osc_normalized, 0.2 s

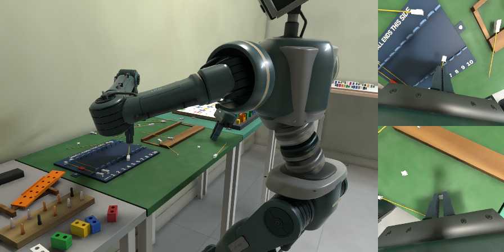R 349 -83 15, 22 31 -92, 82 -58 0, 11. L 430 275 65, 0 0 -100, -61 -79 0, 1. Base. Camera -419 870 446, 66 -69 -30, -71 -70 4

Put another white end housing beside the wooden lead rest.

[0.000, 0.000, 0.000, 0.000, 0.000, 0.000, 0.99, 0.081, 0.206, -0.014, 0.007, -0.009, 0.333, 1.00, 0.000, 0.000, 0.000]
